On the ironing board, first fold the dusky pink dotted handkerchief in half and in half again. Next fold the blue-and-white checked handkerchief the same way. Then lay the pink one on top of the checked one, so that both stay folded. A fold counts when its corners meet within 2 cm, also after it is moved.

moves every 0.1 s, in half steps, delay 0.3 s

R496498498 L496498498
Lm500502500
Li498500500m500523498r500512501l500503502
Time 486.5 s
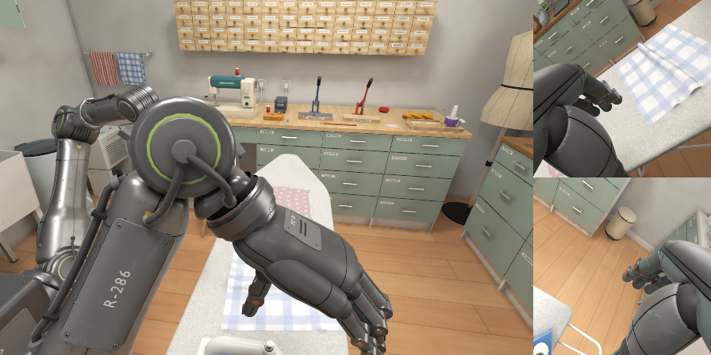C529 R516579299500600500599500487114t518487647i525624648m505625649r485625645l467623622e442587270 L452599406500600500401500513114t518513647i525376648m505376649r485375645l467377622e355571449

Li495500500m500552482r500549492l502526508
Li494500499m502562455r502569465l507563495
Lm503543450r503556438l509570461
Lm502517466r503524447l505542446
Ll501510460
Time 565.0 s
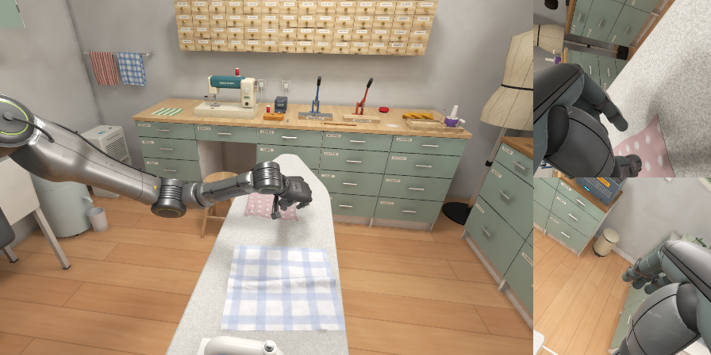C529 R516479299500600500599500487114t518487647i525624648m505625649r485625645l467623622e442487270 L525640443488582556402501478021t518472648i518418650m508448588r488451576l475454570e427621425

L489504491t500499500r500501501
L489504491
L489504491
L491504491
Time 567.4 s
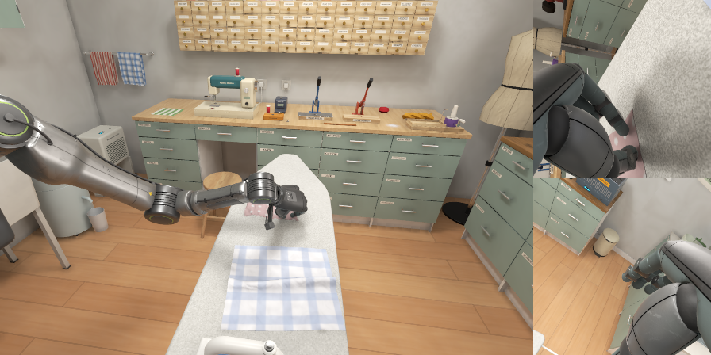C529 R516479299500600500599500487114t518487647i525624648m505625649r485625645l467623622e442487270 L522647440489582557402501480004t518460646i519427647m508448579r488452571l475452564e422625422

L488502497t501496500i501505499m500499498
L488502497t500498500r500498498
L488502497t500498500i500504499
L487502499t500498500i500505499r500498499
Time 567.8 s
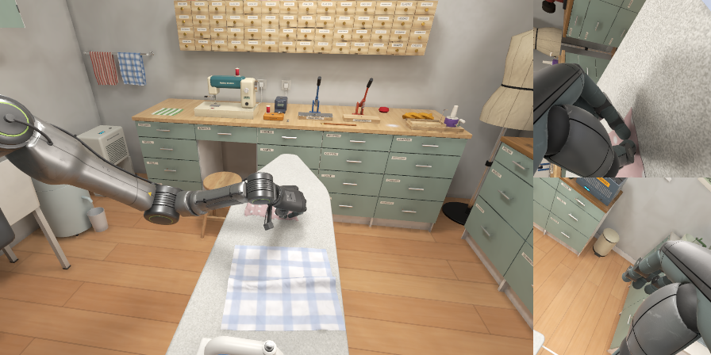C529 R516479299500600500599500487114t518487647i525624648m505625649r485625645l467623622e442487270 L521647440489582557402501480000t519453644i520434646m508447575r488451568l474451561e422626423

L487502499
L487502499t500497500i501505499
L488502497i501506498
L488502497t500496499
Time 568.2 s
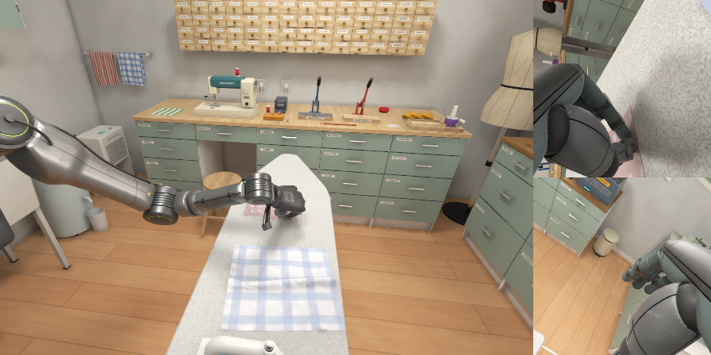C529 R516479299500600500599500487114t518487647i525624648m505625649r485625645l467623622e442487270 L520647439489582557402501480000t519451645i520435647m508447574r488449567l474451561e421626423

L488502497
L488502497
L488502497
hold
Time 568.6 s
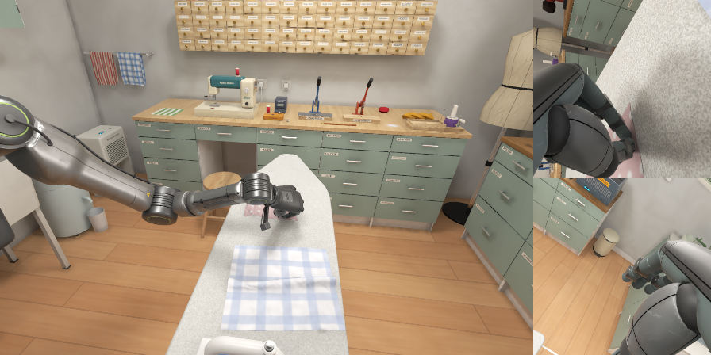C529 R516479299500600500599500487114t518487647i525624648m505625649r485625645l467623622e442487270 L519647439489582557402501480000t519450645i520435647m508447574r488449567l474451561e420627423

L494498499
L496494500
L506482507
L515468515i501506499
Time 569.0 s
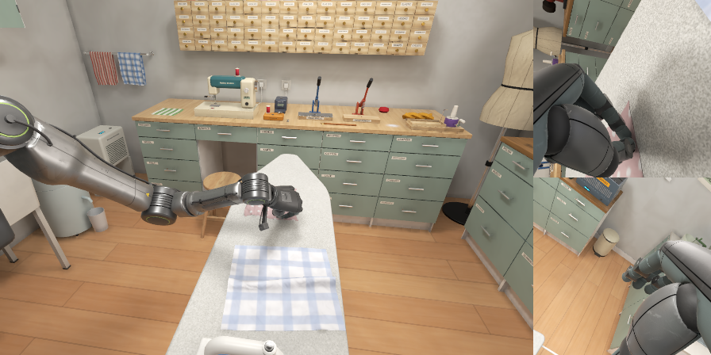C529 R516479299500600500599500487114t518487647i525624648m505625649r485625645l467623622e442487270 L518647439489582557402501480000t519450645i520435647m508447574r488449567l474451561e419627423

L523456521
L522458519t499505503i499494503m499501514r500503512l501503510
L513470510t499503502i499497502
L505484504t500501502i500500502r500502509
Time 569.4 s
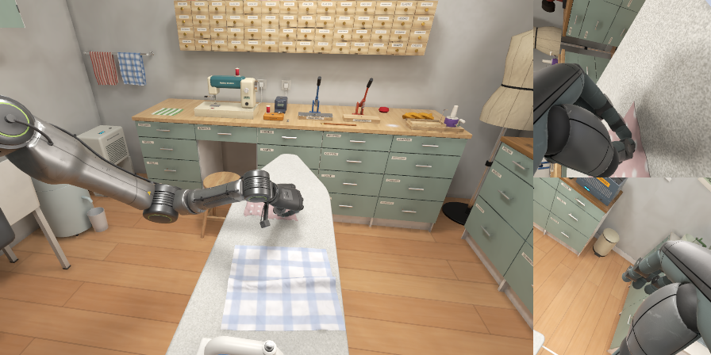C529 R516479299500600500599500487114t518487647i525624648m505625649r485625645l467623622e442487270 L519645440489582557402500480000t519450645i520436647m508447574r488449567l474451561e420626424

Lt500497500i500504500
Lt500496501i501506500
Lt500498499i500504499
L498498499490498498500t500502499i500500499
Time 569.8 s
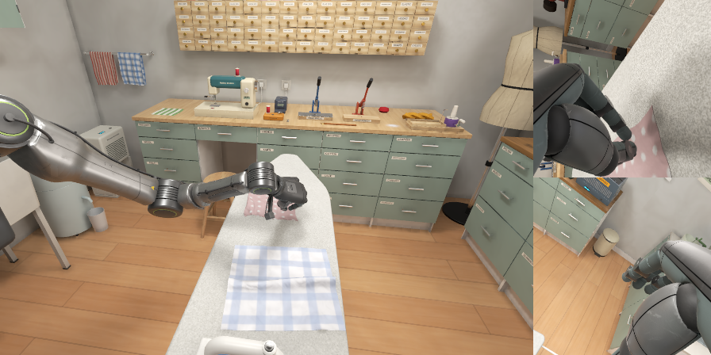C529 R516479299500600500599500487114t518487647i525624648m505625649r485625645l467623622e442487270 L522641442488582556402500480000t518453648i519434650m507448588r488452579l475454571e424622426

L500498500476496494500t500511500i499491500
L501498503463494490500t500517500i498481501
L503498503457492490500t500516500i498480500
L502498505453492488500i499487499
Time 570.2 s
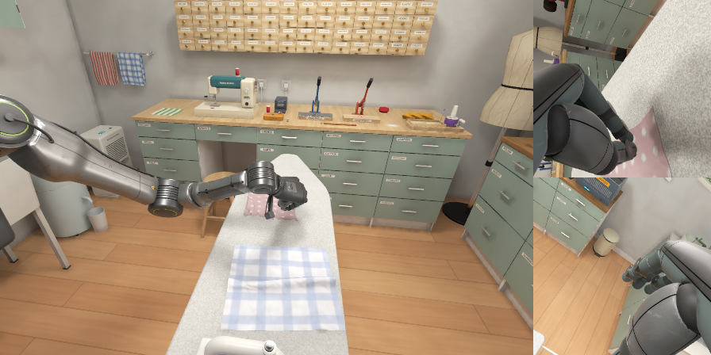C529 R516479299500600500599500487114t518487647i525624648m505625649r485625645l467623622e442487270 L522640442489583555402500479000t518455648i520439650m507448588r488452579l475454571e424622427

L502498505453492488500
L502498505453492488500
L502500505452492490500
L503502503455492489500
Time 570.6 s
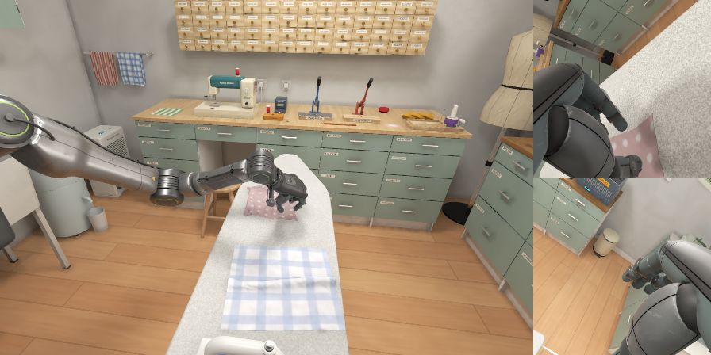C529 R516479300500600500599500487114t518487647i525624648m505625649r485625645l467623622e442487270 L523641442492593535403501475021t518471648i518418650m507448588r488452579l475454571e422617434

L501502503458492490500
L501508503469494491500
L500512500
L498518499
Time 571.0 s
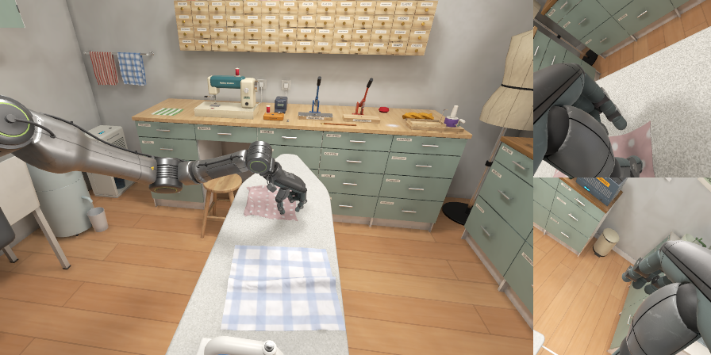C529 R516479299500600500599500487114t518487647i525624648m505625649r485625645l467623622e442487270 L524642442497599511404500471022t518472648i518416649m507448588r488452579l475454571e419611443

L499520497
L497516497500500500500
hold
L496502498
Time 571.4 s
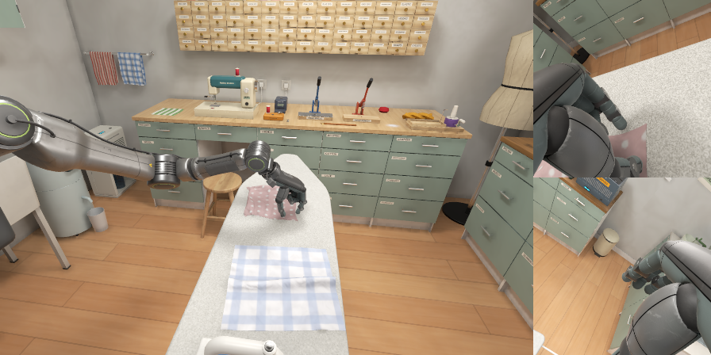C529 R516479299500600500599500487114t518487647i525624648m505625649r485625645l467623622e442487270 L524645442500600500405500469022t518472648i518416649m507448588r488452579l475454571e416609447

hold
hold
hold
L495502498t500497500i500503500
L493502497500500500500t500494500i500505500
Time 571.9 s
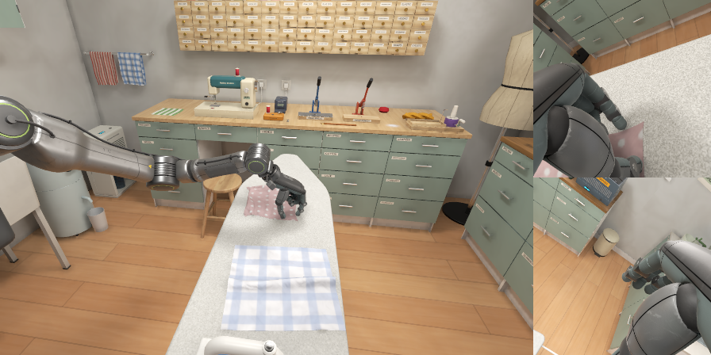C529 R516479299500600500599500487114t518487647i525624648m505625649r485625645l467623622e442487270 L524646442500600500405500469022t518472648i518416649m507448588r488452579l475454571e416610446

L490504498
L488504497t500495500i500506500
L488504497t500496500i500507500
L488504497t500496500i500507500
L488504497t500496500i501509499
L486506496t500496500i501510499
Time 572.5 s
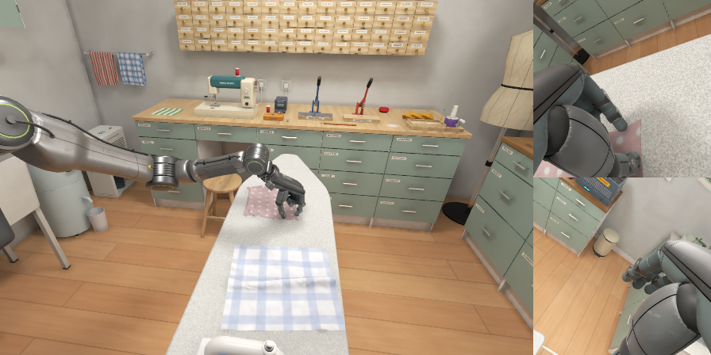C529 R516479299500600500599500487114t518487647i525624648m505625649r485625645l467623622e442487270 L524646441501600500405501469015t518466648i518419650m507448588r488452579l475454571e415610446

L486504496t500496500i501509499
L486504496t500496500i501507500
L486504496t500496500i501507500
L486504496t500496500i501508499
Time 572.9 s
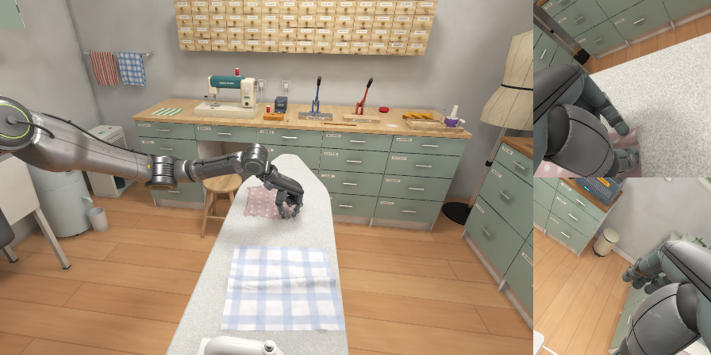C529 R516479299500600500599500487114t518487647i525624648m505625649r485625645l467623622e442487270 L523646441501600500405501469006t518461648i518426650m507448588r488452579l475454571e414611447

L486506496t500496500i502510499
L488506497t499495500i501509499
Li501509498
L492504499t500495500i501507498
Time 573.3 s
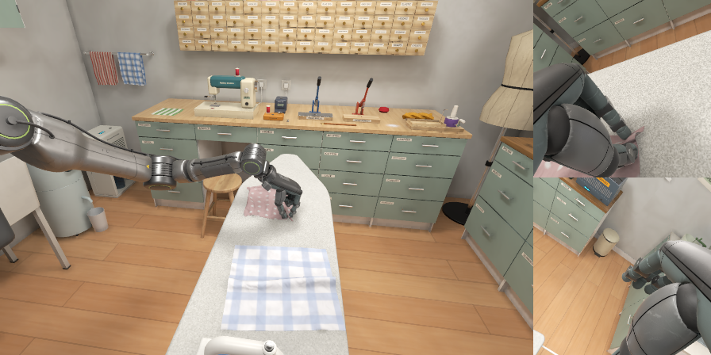C529 R516479299500600500599500487114t518487647i525624648m505625649r485625645l467623622e442487270 L521646441501600500405501469000t518456648i519433650m507448588r488452579l475454571e413611447

L492500499t500495500i501504499
L494494499t500496499i501508498
L501484503t500491496i502515495m500500497r500500497l500500498
L509476509t501486494i503520493m500500496r500500496l501500497
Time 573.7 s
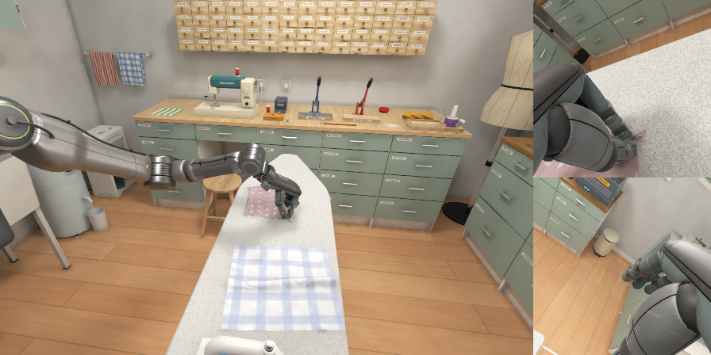C529 R516479299500600500599500487114t518487647i525624648m505625649r485625645l467623622e442487270 L521646440501600500405501469000t518452649i519435651m507448588r488452579l475454571e412611448

L517466512t501483494i503519493m500500496
L520464515m500500496r500500496l501499497
L520464515m500500496l501500497
L518468514m500500496r500500497l500500497
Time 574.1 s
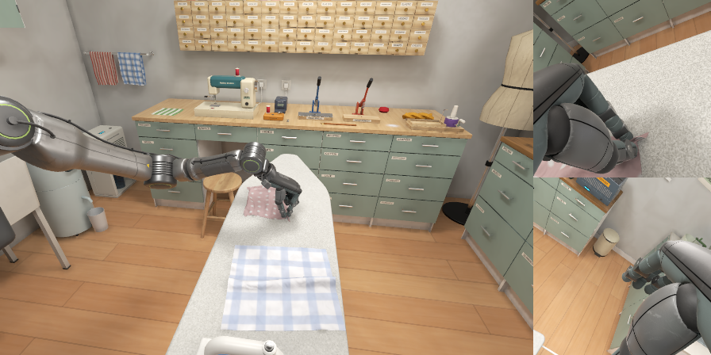C529 R516479300500600500599500487114t518487647i525624648m505625649r485625645l467623622e442487270 L521645441500600500405500469000t518454649i520438650m507448585r488452576l475454568e413610448

L511476509m500500496r500499497l500500497
L507484505m500500496r500499497
Lm500500497r500499497l500499497
Lm500499497r499499497
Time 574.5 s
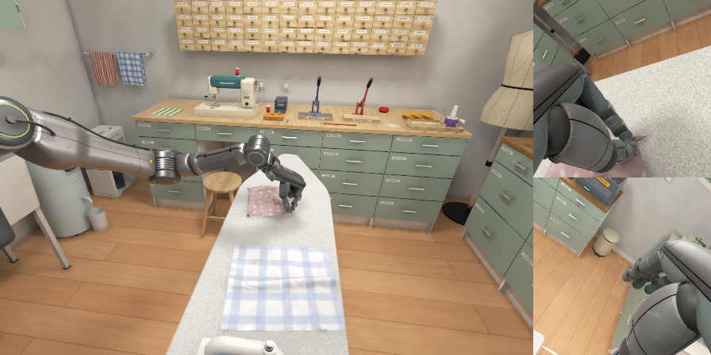C529 R516479299500600500599500487114t518487647i525624648m505625649r485625645l467623622e442487270 L524640444500600500405500469000t518453649i519436650m507448580r489452572l475453565e416606449

hold
Lr499498499l500499499
L497496501501498498500r500498499
L498492510495488496500l500499499
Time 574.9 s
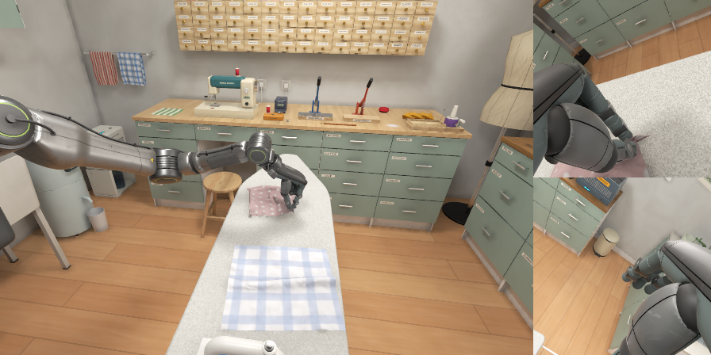C529 R516479299500600500599500487114t518487647i525624648m505625649r485625645l467623622e442487270 L525639444500600500405500469000t518453649i519436650m507447575r488451568l475452562e417605449

L497484521490474493500r500499499
L498478530486462492500l500499500
L497474536483456490500
L496474538483454490500
L497476540482452487500
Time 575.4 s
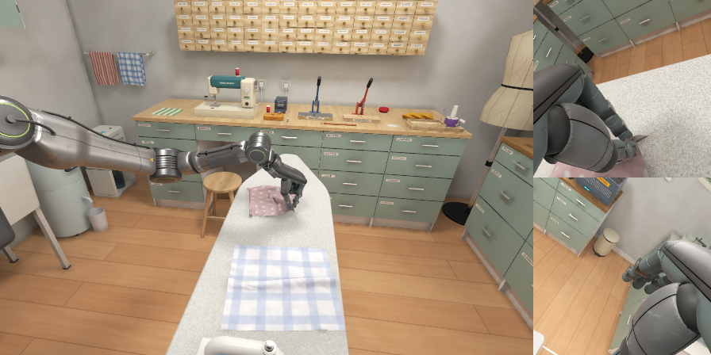C529 R516479299500600500599500487114t518487647i525624648m505625649r485625645l467623622e442487270 L525638445501600498406501465000t518453649i519436650m507447575r488449567l474451560e417605450

L497478540483452488500
L498484539484450486500
L496488533489450486500
L496492529491450485500
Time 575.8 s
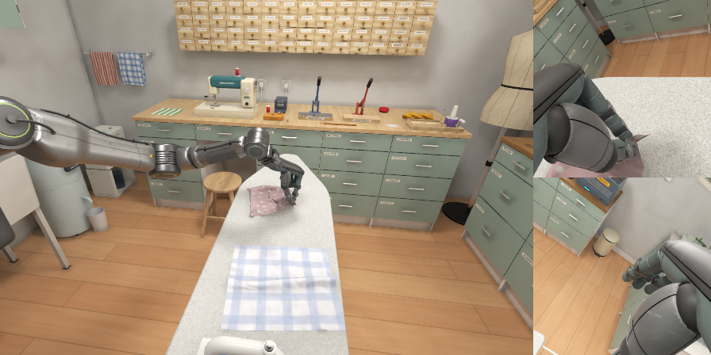C529 R516479299500600500599500487114t518487647i525624648m505625649r485625645l467623622e442487270 L525635451508599490418501443000t518453649i519436650m507447575r488449567l474450561e415602453

L495494526494450484500
L495498526494450484500
L497500527494450484500
L497504527494450484500
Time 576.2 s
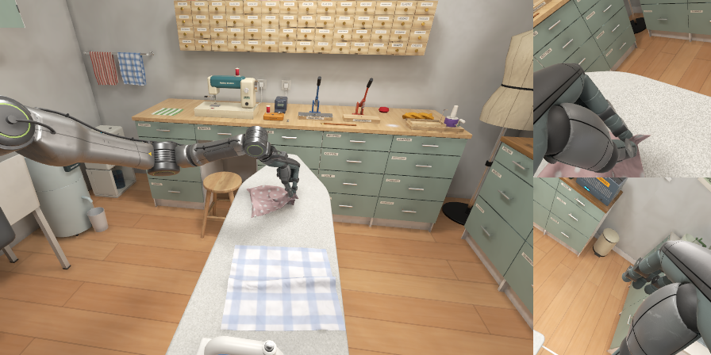C529 R516479299500600500599500487114t518487647i525624648m505625649r485625645l467623622e442487270 L526633457519597486436501423000t518453649i519437650m507447575r488449567l474450561e414601454

L497504527494450484500
L497504527495450482500
L497504527495450482500
L496506524494450484500
